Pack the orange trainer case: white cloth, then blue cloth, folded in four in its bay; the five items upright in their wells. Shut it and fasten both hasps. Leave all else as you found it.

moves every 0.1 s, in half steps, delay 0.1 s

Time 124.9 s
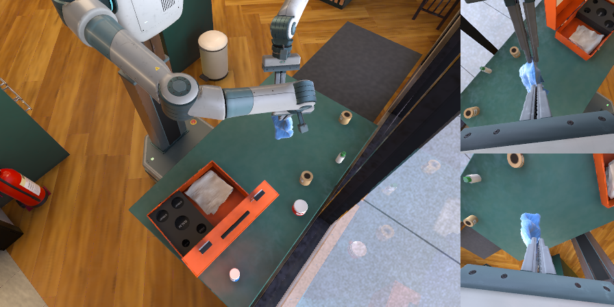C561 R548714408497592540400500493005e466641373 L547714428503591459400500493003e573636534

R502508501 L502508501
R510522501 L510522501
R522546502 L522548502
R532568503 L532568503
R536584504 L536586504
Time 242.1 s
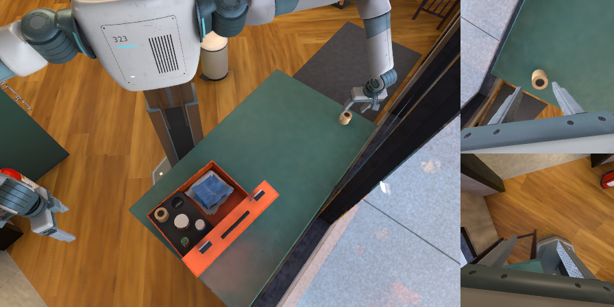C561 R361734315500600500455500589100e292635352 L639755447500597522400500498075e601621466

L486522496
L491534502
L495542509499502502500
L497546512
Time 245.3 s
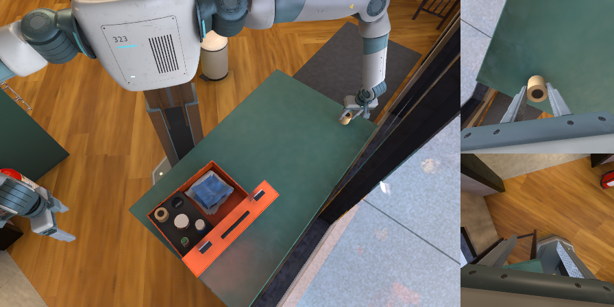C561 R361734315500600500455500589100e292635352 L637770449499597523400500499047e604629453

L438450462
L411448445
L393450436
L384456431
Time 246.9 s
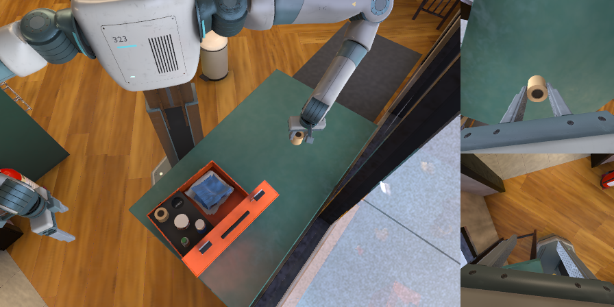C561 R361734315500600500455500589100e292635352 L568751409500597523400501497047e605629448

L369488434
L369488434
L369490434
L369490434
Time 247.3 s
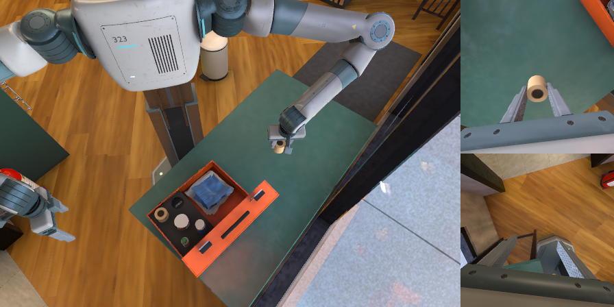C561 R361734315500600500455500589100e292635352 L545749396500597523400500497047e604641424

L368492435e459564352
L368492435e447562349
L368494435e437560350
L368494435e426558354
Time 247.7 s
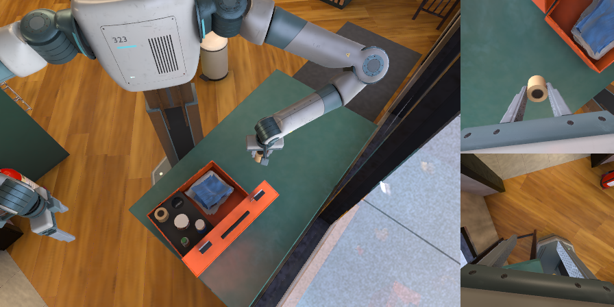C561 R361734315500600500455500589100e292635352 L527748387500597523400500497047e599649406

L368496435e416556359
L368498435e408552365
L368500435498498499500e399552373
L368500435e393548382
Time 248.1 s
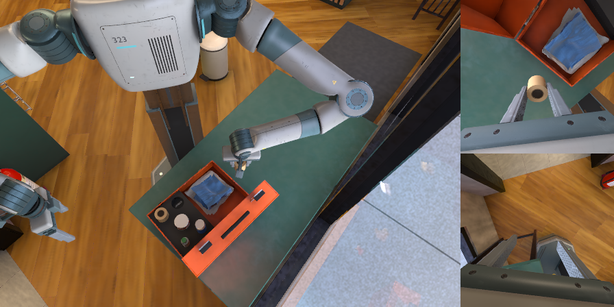C561 R361734315500600500455500589100e292635352 L503748374500597523400500497047e583660378

L370502438e389540389
L368504435e387534397
L370506436499500502500e382530406
L371506434e380528416
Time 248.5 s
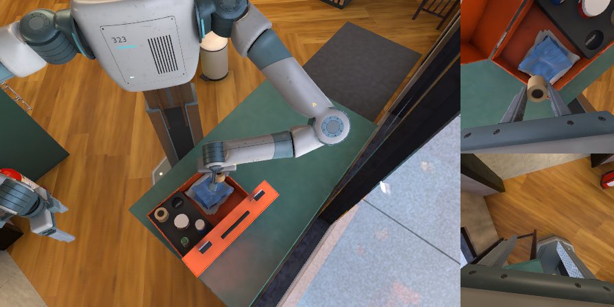C561 R360734315500600500455500589100e291635352 L482749364500597523400501496047e565666361

L371508434e377528425
L370512436498498501500e375524433
L372518437
L382522439
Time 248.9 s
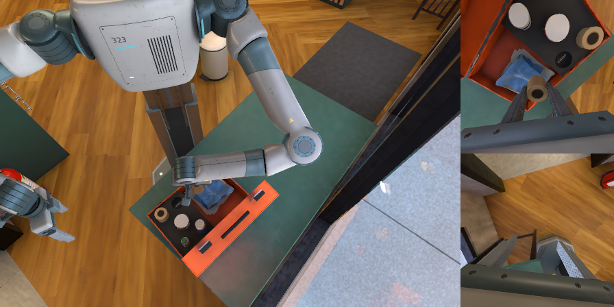C561 R360734315500600500455500589100e291635352 L461751353500597523400501495047e545670349

L395526445
L422528458
L449526474
L474518489
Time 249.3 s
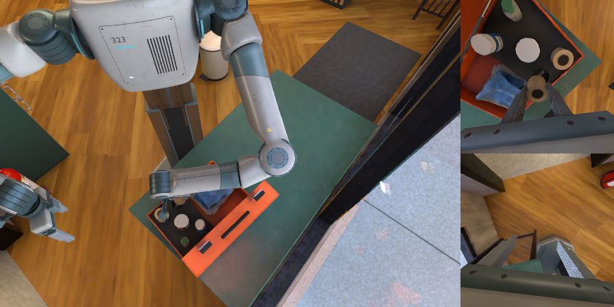C561 R360735315500600500455500589100e292635352 L448755346500597523400501495047e532673345

hold
hold
hold
L502498501
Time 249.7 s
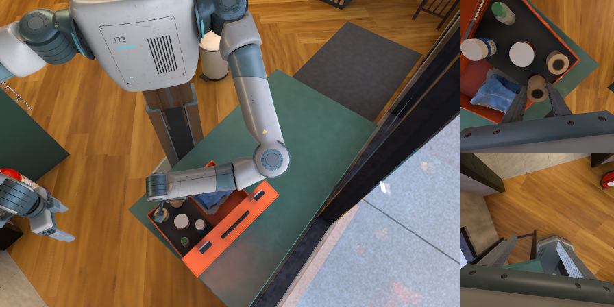C561 R360734315500600500455500589100e292635352 L446757344499597522400500495047e528675345

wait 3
L506498502
hold
hold
L503498503
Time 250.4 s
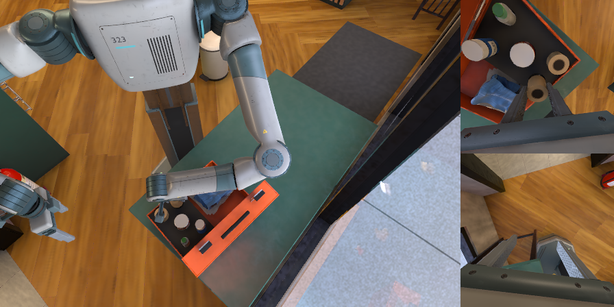C561 R360734315500600500455500589100e292635352 L446757344499597522400500495047e529675345

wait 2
L501506504502500501500
L501512504
L501520504
L501522504502500501500
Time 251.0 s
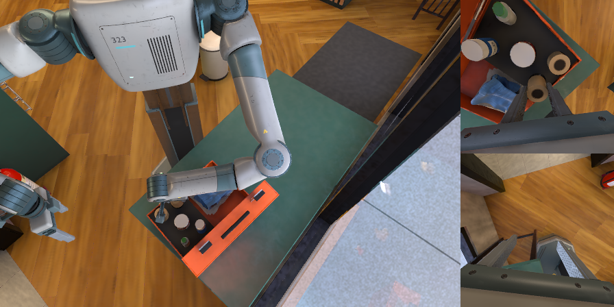C561 R360734315500600500455500589100e292635352 L446757344499597523400500495047e529675345

L501524504
L503524503
L503522503
L503520503
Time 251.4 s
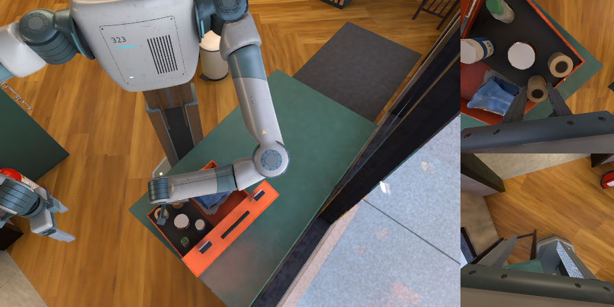C561 R360734315500600500455500589100e292635352 L446761345499597524400500495047e528677346

hold
hold
L501502502
hold
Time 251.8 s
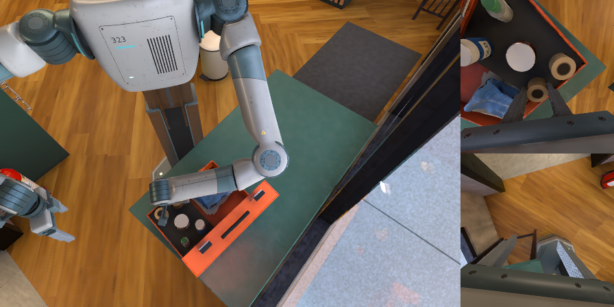C561 R360734315500600500455500589100e292635352 L446764345499597524400500495047e528679347

hold
hold
hold
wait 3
L501498504500500500514
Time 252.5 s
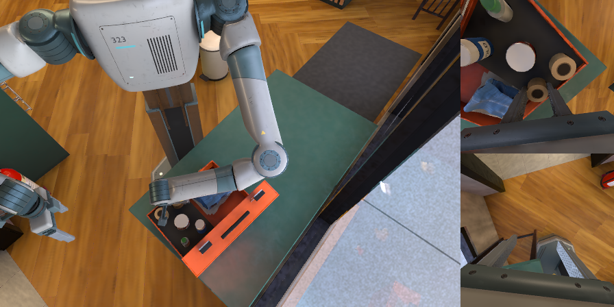C561 R360734315500600500455500589100e292635352 L446764345499597524400500495047e528679347

hold
hold
hold
L501494502
L501486502
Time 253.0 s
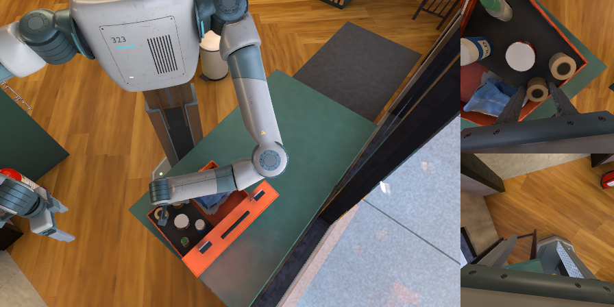C561 R360734315500600500455500589100e292635352 L446764345499597524400500495061e528679347

L502468501e504480486
L502446499
L505430483500500500521
L511422458
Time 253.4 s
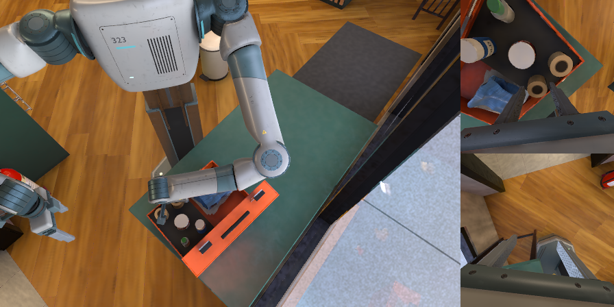C561 R360735315500600500455500589100e292635352 L446759345499597524400500495061e528676345

L515426438500500500532
L517432430
L514444440500500500504
L510458455
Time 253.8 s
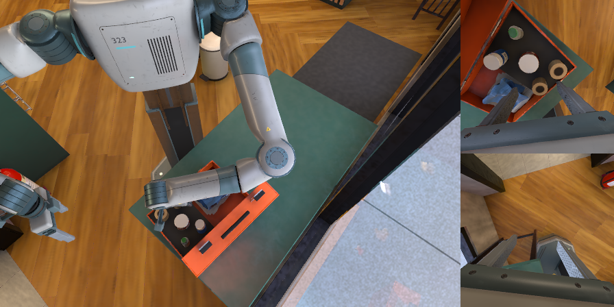C561 R360734315500600500455500589100e291635352 L448748335499597524400500495101e530669342

L507474473
L504486486
hold
hold
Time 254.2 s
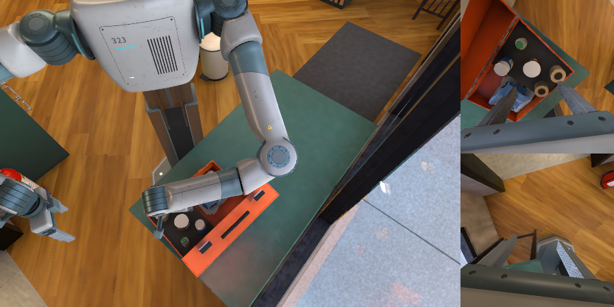C561 R360734315500600500455500589100e291635352 L449743330499597524400500495100e530665340

hold
B499499500
B492495499
B479488499
B465479498
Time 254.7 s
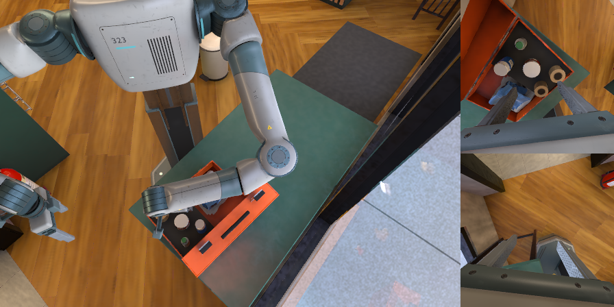C561 R360735315500600501455499589100e291635353 L449744330499597524400500495100e529665340

B457474497
B456474497
B462478498
B475485499
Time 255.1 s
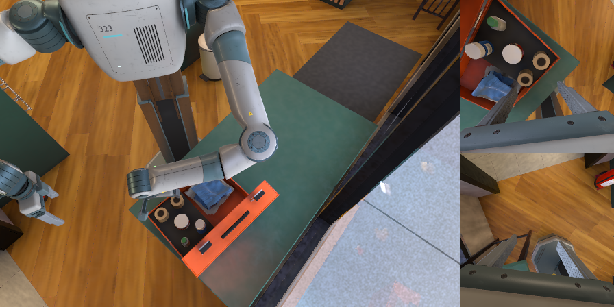C561 R346734331500600500456500590100e277635369 L434743346499597524400500496100e516665353

hold
hold
hold
hold
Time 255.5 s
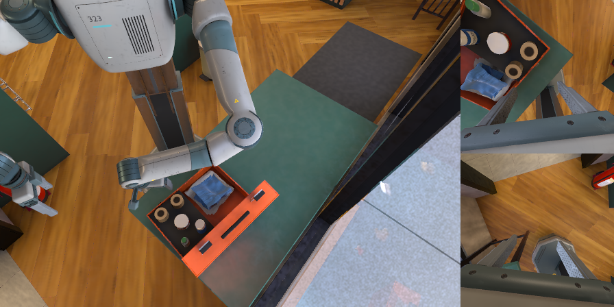C561 R341734336500600500456500590100e273635373 L430743350499597524400500496100e511665359

hold
hold
hold
hold
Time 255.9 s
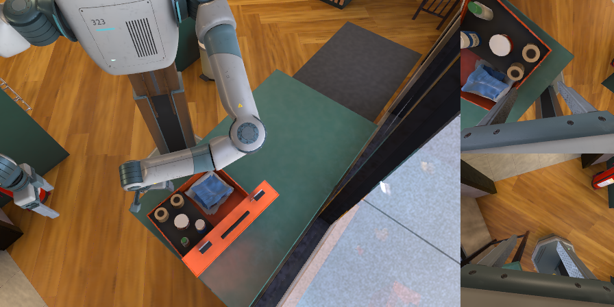C561 R341734336500600500456500590100e272635374 L430743350499597524400500496100e511665359

hold
hold
hold
hold
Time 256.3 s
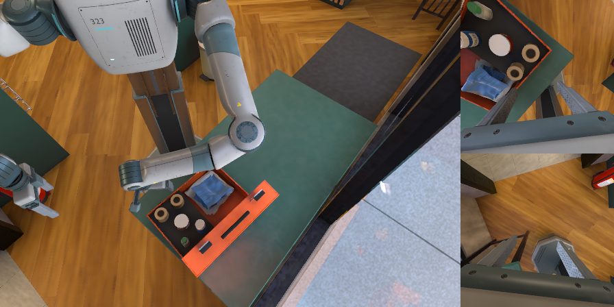C561 R341735335500600500456499590100e273635373 L430744350499597524400500496100e511665359

L504488501498504499500
L514476495494510498500
L539456479490518497500
R504498501 L563442465489528495500
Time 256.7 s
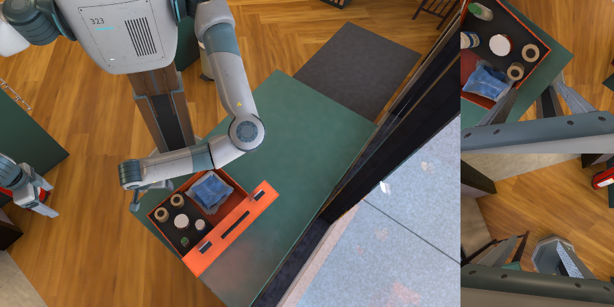C561 R341734336500600500456500590100e273635374 L431742350500597523400500498100e511664358

L588428449487534494500
L603422441489540495500
L610416437491540495500
L613414433491540495500
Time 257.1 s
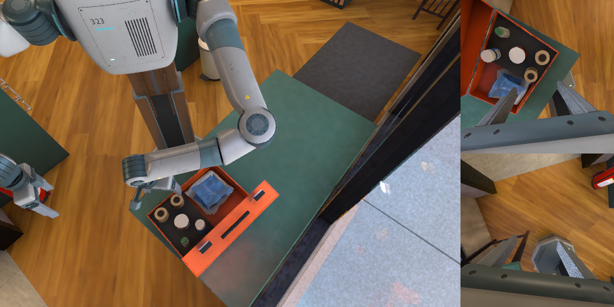C561 R341735335500600500456500590100e273635373 L442732343505599516401503514100e519655357

L609410432493540496500
L607408434495540497500e558414509
L605406433495538495500e555418513
L605404433497536495500e552422516
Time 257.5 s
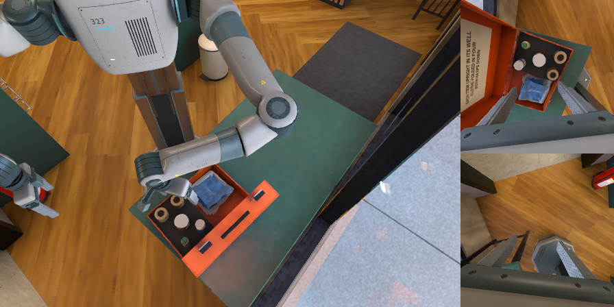C561 R341734336500600500456500590100e273635373 L459719332510599510407506536100e530642359

L605406433497536495500e543428516
L606408431497534495500
L607412427498534493500
L607418427498532493492
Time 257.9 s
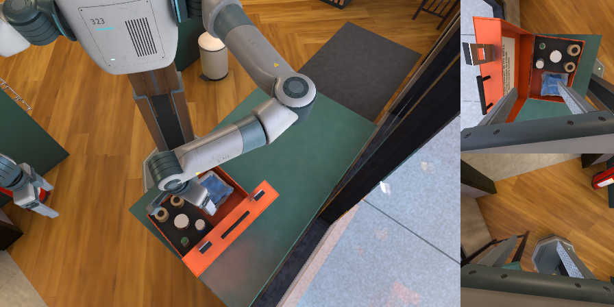C561 R341734336500600500456500590100e273635373 L476704320514599506416509554100e538630362

L607430427500530492500
L601446432500528492492
L584472448500524492500
L561492467500520492492
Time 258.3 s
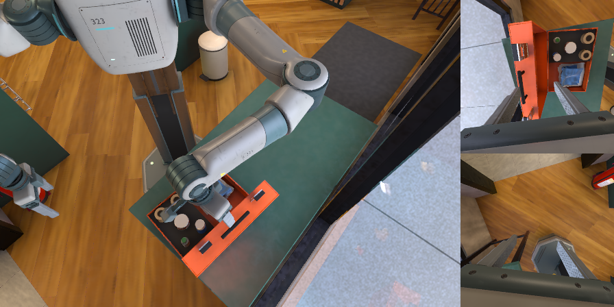C561 R341734336500600500456500590100e273635374 L494692307519598503428512568084e543621365

L535504485
L516504494499506496492
hold
L501500502498500499492
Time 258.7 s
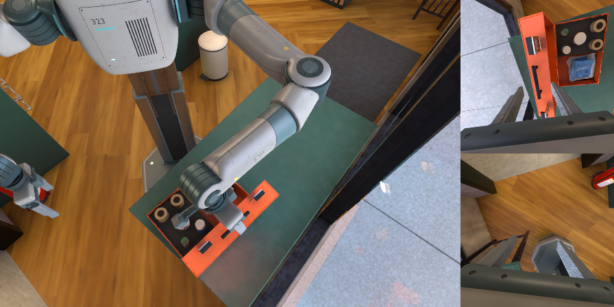C561 R341734335500600500456500590100e273635374 L500692304522598502433513573068e544621365

hold
L501498502500500500492
hold
L501498502500500500493
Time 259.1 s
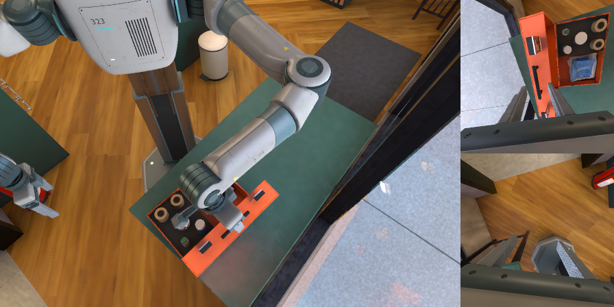C561 R341734336500600500456500590100e273635374 L500692304522597502433514573052e544621365

hold
hold
L503506503
L505514503
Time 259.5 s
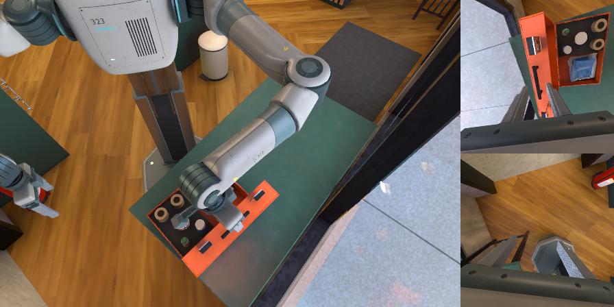C561 R341735335500600500456500590100e273635374 L500692304522597502433514573045e544621365

L509530505
L514544504
L515552504
L516552502
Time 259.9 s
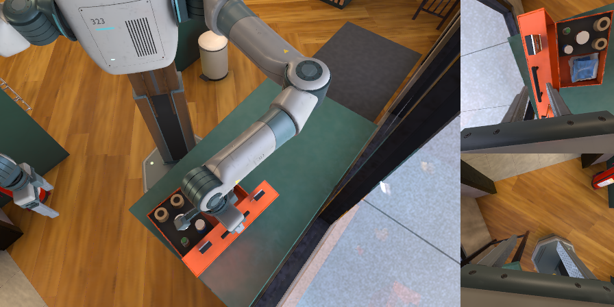C561 R341734336500600500456500590100e273635374 L501697304522597502433514573045e544623365

L514546504e501522502
L512538503e501516502
L507524504
hold
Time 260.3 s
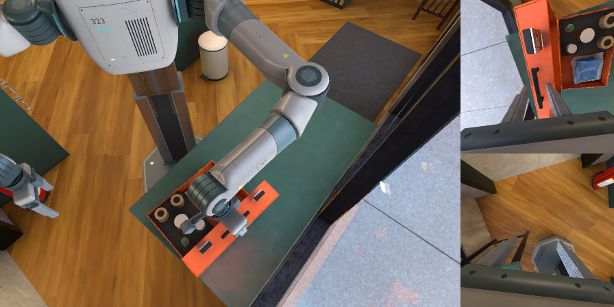C561 R341735336500600500456500590100e273635374 L503705304522597502433514573045e545628366

hold
L501500502500502500493
hold
L501498502499500502493
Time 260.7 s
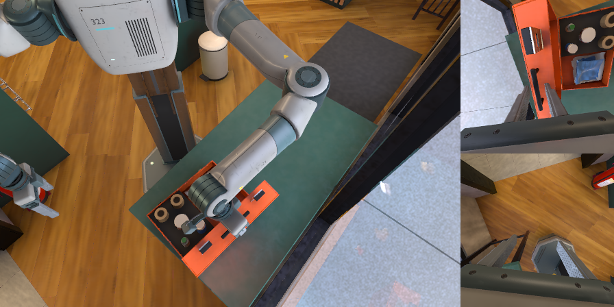C561 R341734336500600500456500590100e273635374 L503706304522597502434514574038e545628366

hold
L503498503500500500493
L503500505500500500500
L503500505500500500493
